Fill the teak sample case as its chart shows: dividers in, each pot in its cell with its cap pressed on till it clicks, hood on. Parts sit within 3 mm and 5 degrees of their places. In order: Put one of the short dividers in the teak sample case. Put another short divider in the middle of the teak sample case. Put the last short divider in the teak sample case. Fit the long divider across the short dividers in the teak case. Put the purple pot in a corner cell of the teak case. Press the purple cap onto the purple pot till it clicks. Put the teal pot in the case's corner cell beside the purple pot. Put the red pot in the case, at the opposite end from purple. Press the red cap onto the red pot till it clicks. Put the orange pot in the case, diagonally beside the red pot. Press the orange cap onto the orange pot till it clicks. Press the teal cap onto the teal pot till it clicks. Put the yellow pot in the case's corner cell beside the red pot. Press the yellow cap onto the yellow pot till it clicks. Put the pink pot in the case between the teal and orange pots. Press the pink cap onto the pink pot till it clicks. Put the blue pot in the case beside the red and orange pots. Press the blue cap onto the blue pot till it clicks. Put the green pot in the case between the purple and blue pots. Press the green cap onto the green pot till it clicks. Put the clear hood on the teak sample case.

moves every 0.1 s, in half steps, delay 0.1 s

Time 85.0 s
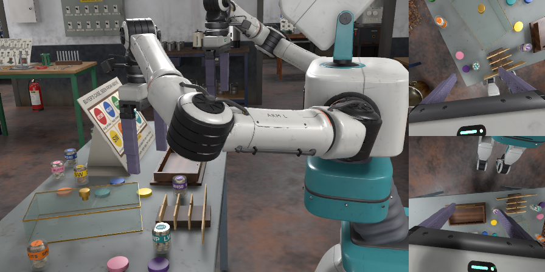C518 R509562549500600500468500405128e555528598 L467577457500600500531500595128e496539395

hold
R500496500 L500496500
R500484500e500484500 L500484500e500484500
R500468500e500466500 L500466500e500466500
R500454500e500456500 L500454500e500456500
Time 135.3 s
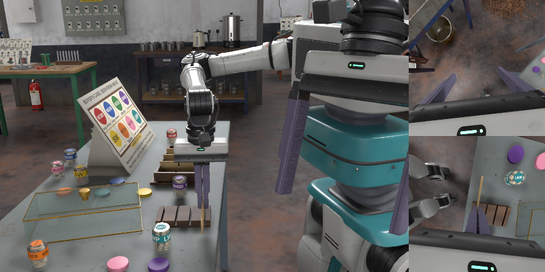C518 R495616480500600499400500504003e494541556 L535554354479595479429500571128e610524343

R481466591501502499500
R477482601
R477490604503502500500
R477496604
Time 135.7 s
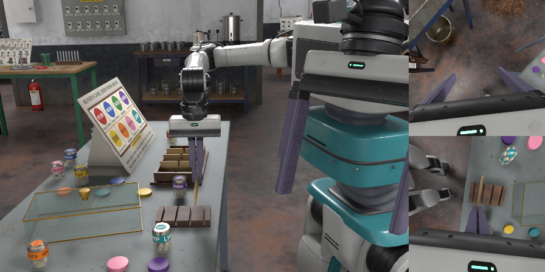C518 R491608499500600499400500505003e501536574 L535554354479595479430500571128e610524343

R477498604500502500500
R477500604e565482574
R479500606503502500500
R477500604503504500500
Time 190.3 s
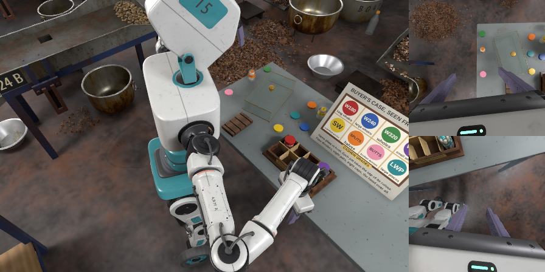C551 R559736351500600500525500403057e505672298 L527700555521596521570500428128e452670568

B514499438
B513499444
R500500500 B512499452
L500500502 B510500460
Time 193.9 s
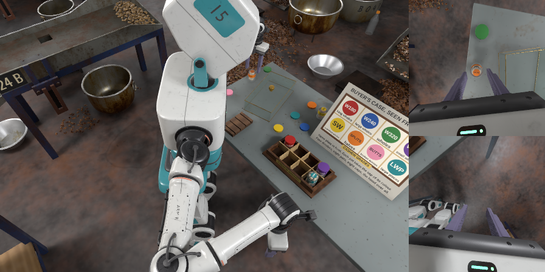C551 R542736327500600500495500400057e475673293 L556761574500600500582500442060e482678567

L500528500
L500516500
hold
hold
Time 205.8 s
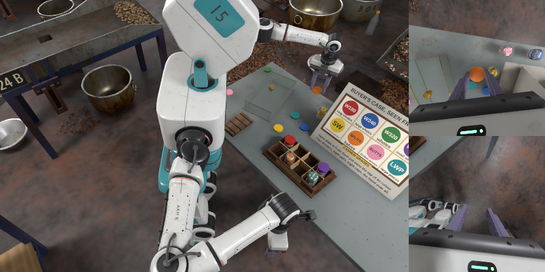C551 R542736327500600500495500400057e475673293 L627745515500600500581500442045e554674534

L464426431
L460446419500502500500e498468498
L455464409e503472492
L452482403498502502500
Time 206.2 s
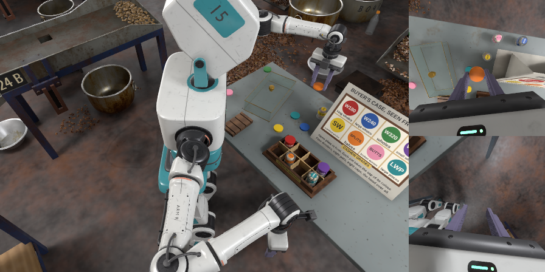C551 R542736327500600500495500400057e475673293 L621729502501600500581500442045e553666535

L452494401
L450500400
L450500400
L450500400498502500500
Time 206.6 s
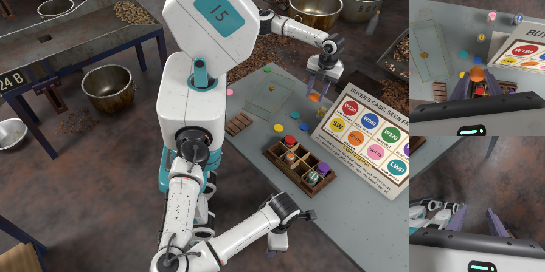C551 R542736327500600500495500400057e475673293 L609726479500600500581500441045e555664531

L452502401
L452506401
L452512401
L452526405500502500500e522500444
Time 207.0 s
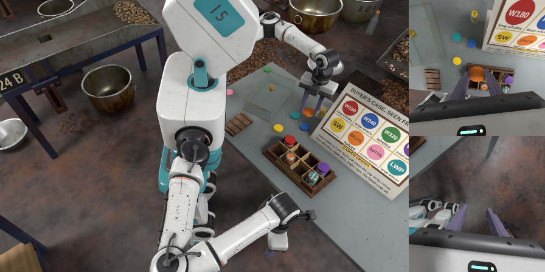C551 R542736327500600500495500400057e475673293 L598726457500600500580500440045e560663521

L457540413e520506444
L464554429
L474566444
L483576463498502500500
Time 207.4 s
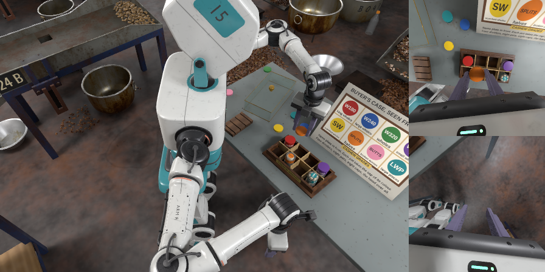C551 R542736327500600500495500400057e475673293 L589735438500600501580500440045e564665509

L490578477
L495564488498500500500
L498546496
L500522500
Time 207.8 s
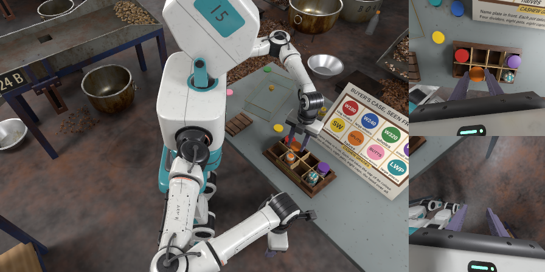C551 R542736327500600500495500400057e475673293 L586750432500600500579500439045e566673504

L500508500
hold
hold
L489508489
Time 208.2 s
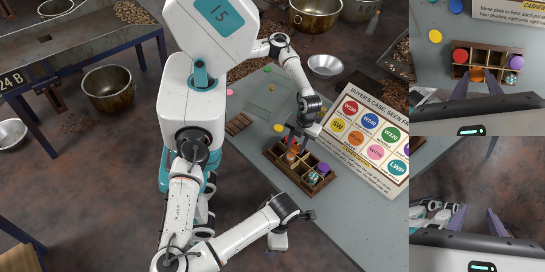C551 R542736327500600500495500400057e475673293 L586754432500600500579500439045e566674504

L482520479
L484528481
L491528489
L496526494
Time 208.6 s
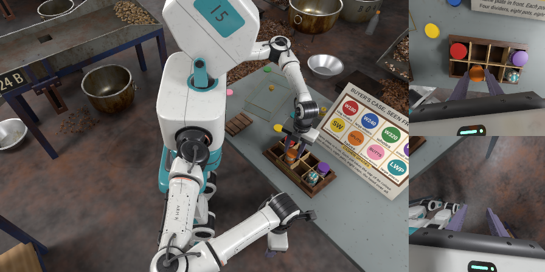C551 R542736327500600500495500400057e475673293 L583758429500600500579500439045e567676501

L498522498
L498520500
L500520500
hold
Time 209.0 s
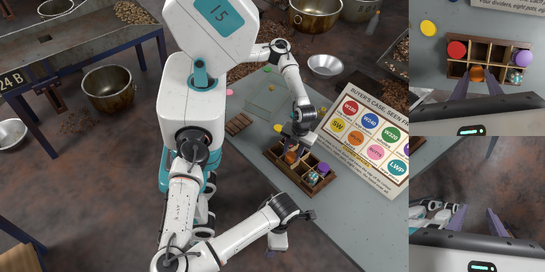C551 R542736327500600500495500400057e475673293 L583761429500600500579500439045e567679500

L498520500
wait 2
L498510500
L498502500500500502515
L498500500500500502512
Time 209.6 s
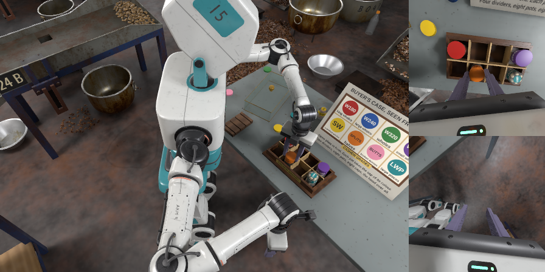C551 R541736327500600500495500400057e475673293 L583761428500600500579500439045e567679500

hold
hold
hold
hold
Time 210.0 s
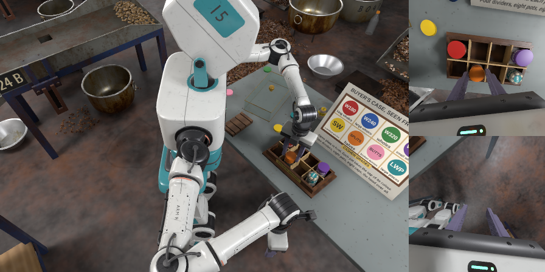C551 R542736327500600500495500400057e475673293 L583761428500600500579500439061e567679500

hold
hold
L502480506
L505464516500500500507
L514464545
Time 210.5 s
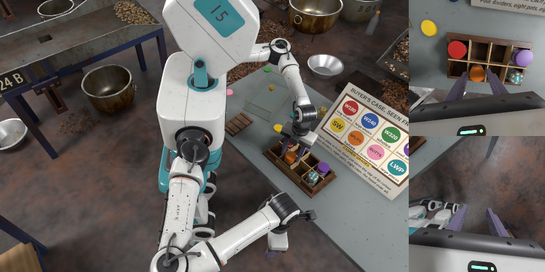C551 R542736327500600500495500400057e475673293 L583760429500600500579500439057e567678501

L524476576
L528486596500498500500
L530492604e472486582
L530496604500498500500
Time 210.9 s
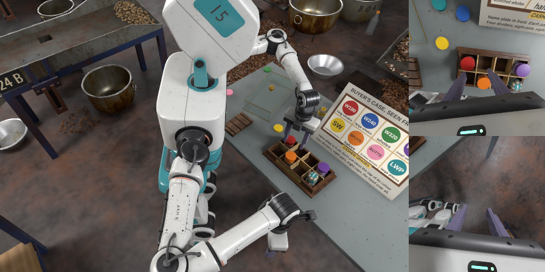C551 R542736327500600500495500400057e475673293 L587754444500600500580500440064e564675514

L530498604
L530502604
L530502604502498500500
L530506604
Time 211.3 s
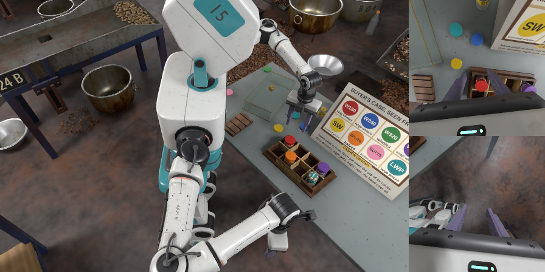C551 R542736327500600500495500400057e475672293 L594754466500600499580499440064e556674531

L530510602502498500500
L528520598
L525530590500498500500
L522546575
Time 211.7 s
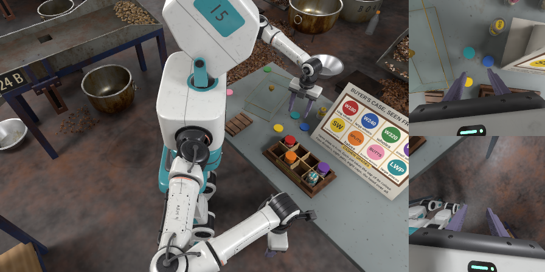C551 R542736327500600500495500400057e475672293 L600756489500600500581500441064e548675541

L516556555e494514506
L510552531e502512498
L505540512
L500522502
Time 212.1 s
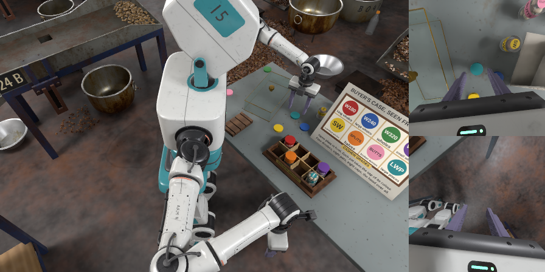C551 R542736327500600500495500400057e475672293 L604767501500600499581500442064e546679544

hold
hold
hold
L500516500
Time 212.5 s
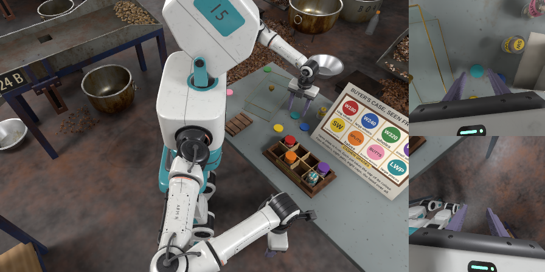C551 R542736327500600500495500400057e475672293 L604769501500600500581500442064e546680544

L500532498
L500536498
L500530500
L500516500
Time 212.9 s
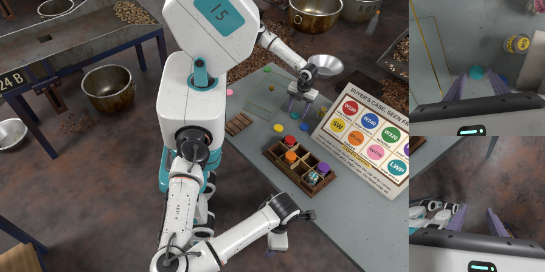C551 R542736327500600500495500400057e475672293 L604775501500600500581500442064e547682543

L500506500
hold
L500500500500498500471
hold
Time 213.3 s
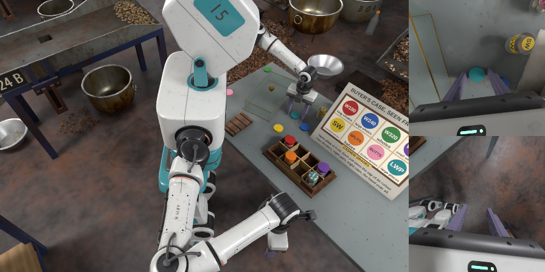C551 R542736327500600500495500400057e475672293 L604777501500600500581500442064e547683542

hold
hold
hold
hold
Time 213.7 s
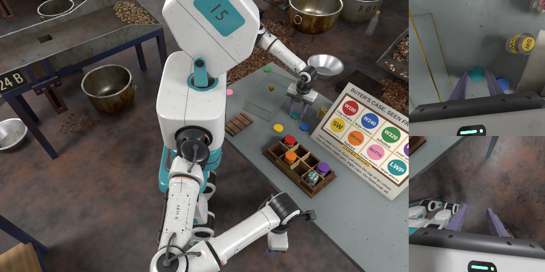C551 R542736327500600500495500400057e475672293 L604777501500600500582500443046e547683542

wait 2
L500480498
L501458490
L501444464
L501440436500502502500
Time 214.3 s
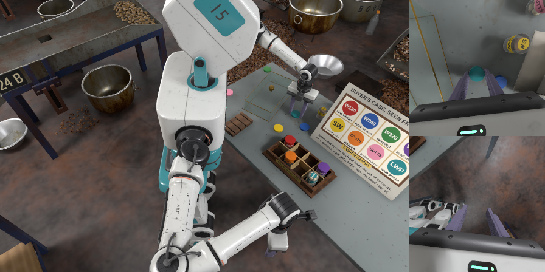C551 R542736327500600500495500400057e475672293 L604773500500600500582500443045e547681543

L499448412
L500462402
L502472396500502500500
L502478394e543490432
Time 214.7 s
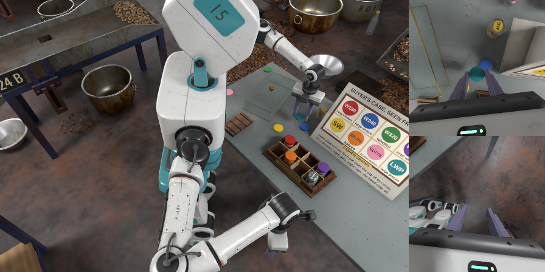C551 R542736327500600500495500400057e475672293 L604762483500600500581500442045e553678535

L500484392e541488429
L500484392
L502484394500502498500
L502484392
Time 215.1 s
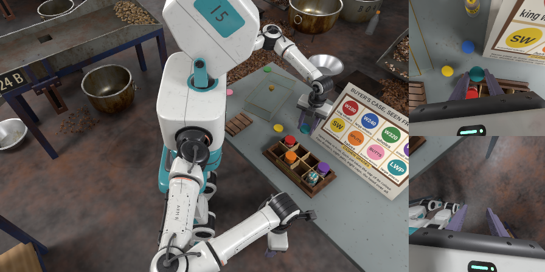C551 R542736327500600500495500400057e475673293 L604757459499600500581501441045e562676519

L500486392498502500500
L500486392
L502486392
L500488392500502498500
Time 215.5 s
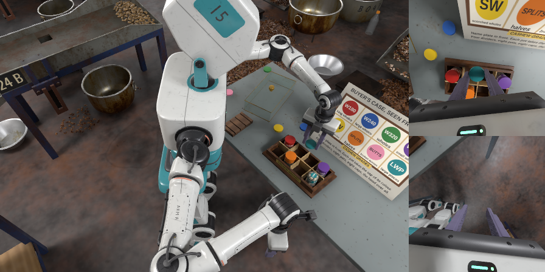C551 R542736327500600500495500400057e475673293 L604754436499600500580501440045e567676500

L500492398
L501496410
L501504434
L501510458498502498500
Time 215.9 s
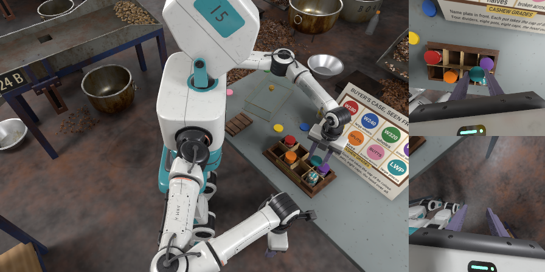C551 R542736327500600500495500400057e475673293 L604752414499600501580501440045e566676477

L503508482
hold
hold
L500500500
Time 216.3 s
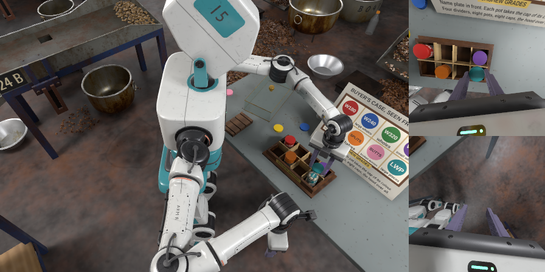C551 R542736327500600500495500400057e475673293 L604754408500600500579500439045e565678472

L498502496
L491510487
L484520479
L486526481
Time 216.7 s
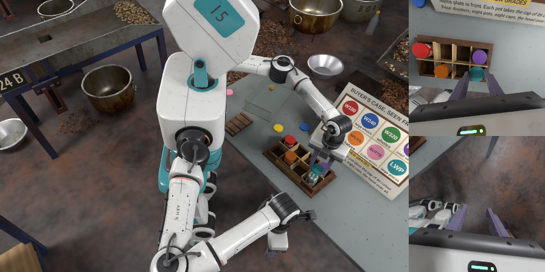C551 R542736327500600500495500400057e475673293 L604754407500600499579500439045e565678471

L491528487
L496526494
L498524498
L500522500
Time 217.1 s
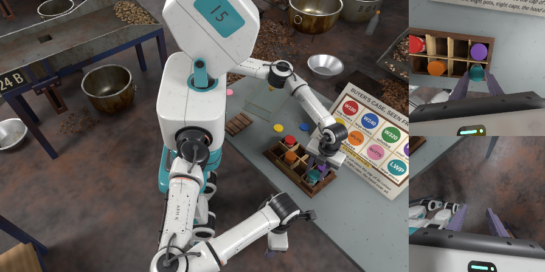C551 R542736327500600500495500400057e475673293 L601760404500600500579500439045e564681468

L500520500
L500520500
hold
hold
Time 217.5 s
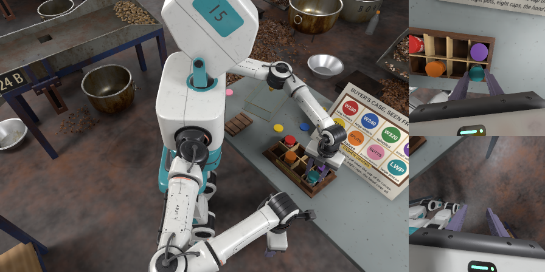C551 R541736327500600500495500400057e475673293 L601762404500600500579500439045e564682468

hold
L500510500
L500502500500500500515
L500502500500500500512
L500500500
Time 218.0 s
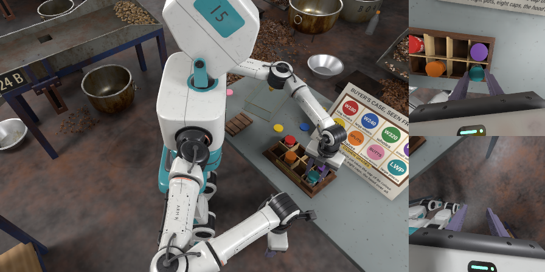C551 R542736327500600500495500400057e475673293 L601761404500600500579500439045e564682468

hold
hold
hold
hold
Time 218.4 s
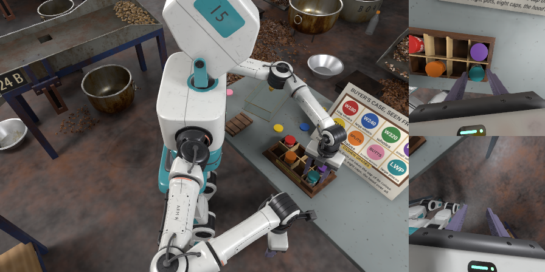C551 R542736327500600500495500400057e475673293 L601761404500600500579500439057e564682468

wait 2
L500480504
L499462512500496502503
L497460538496488504500
L495468569494480504500
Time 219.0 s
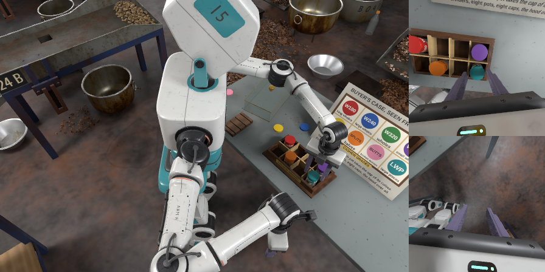C551 R542736327500600500495500400057e475673293 L601757405500600500580500440057e565680470

L493476593490474505500
L490486601490470507500
L492494605490470507500
L494498607489470507500
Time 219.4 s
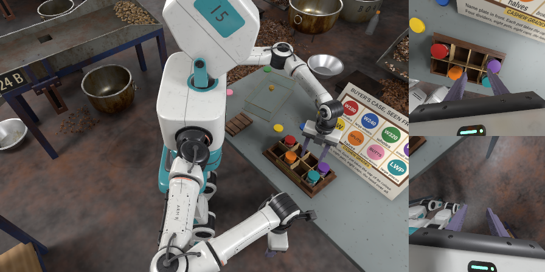C551 R542736327500600500495500400057e475673293 L600752423497600493589499455060e567676494

L494502607489468507500
L496502607488468505500e463496613
L502500604488470505500e454498606
L508498604488470503500
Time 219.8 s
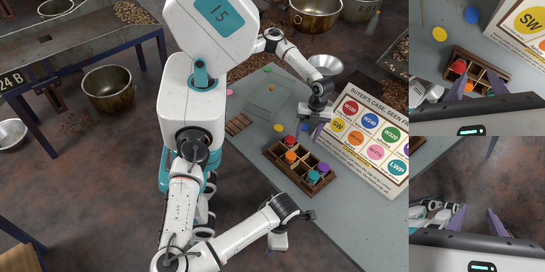C551 R542736327500600500495500400057e475673293 L599752446497599483597499478060e561677520

L512500603488468503500
L518498605488468503500
L528500602488468501500
L540500597488466499500
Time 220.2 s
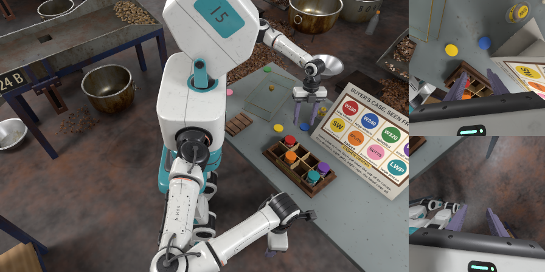C551 R542736327500600500495500400057e475673293 L602751469500596474600500501060e549678540

L555500590488468499500
L570500581490470499500
L587502563492474497500e511500489
L596504545494478496500
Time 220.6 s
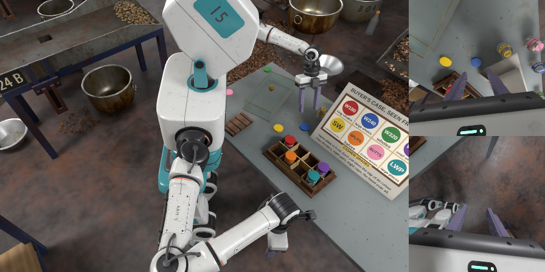C551 R542736327500600500495500400057e475673293 L613751489508594466597501526060e542680548

L595512535494480496500
L582524528496482496500
L556532518498488496500
L529530506
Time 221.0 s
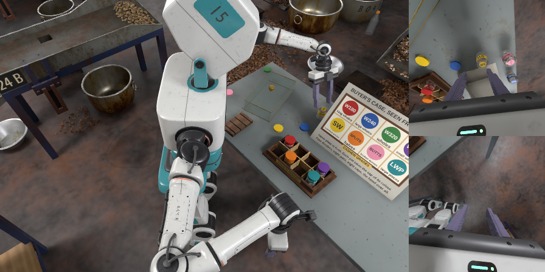C551 R542736327500600500495500400057e475673293 L633754497515591462592501540060e550683539

L510520501
hold
hold
hold
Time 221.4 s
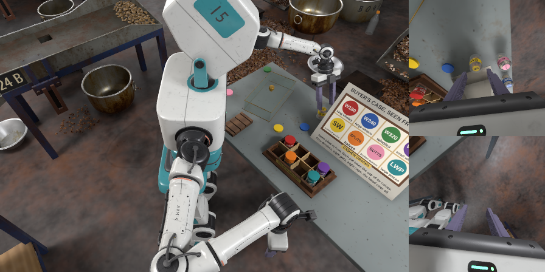C551 R542736327500600500495500400057e475673293 L637758498517591462591500542060e552685536

L500514500
L500530500
L498534498
L500528498
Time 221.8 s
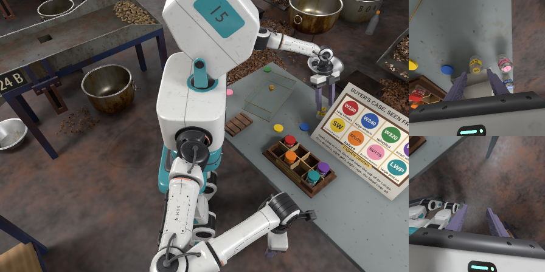C551 R542736327500600500495500400057e475673293 L637760498517591463591500542060e552687536

L500516500
hold
hold
L500500500500500500475
hold
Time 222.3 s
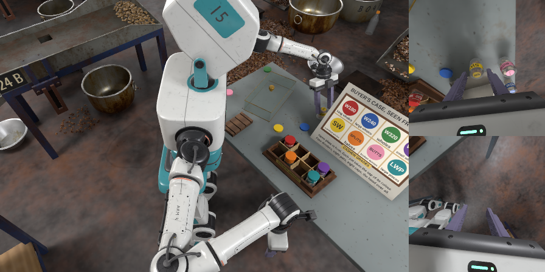C551 R542736327500600500495500400057e475673293 L636765498517591463591500542060e552688535

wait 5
L500500500500500500494
hold
hold
L500480500
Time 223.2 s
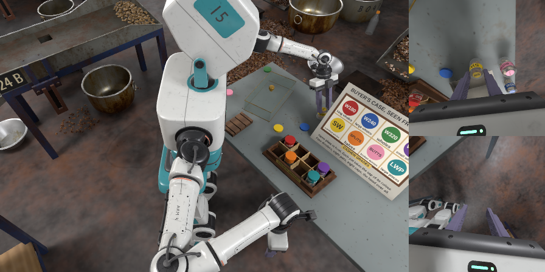C551 R542736327500600500495500400057e475673293 L636765498517591463591500542041e552688535

L498458500
L492432497
L481416491500504500500
L461414483498508500500
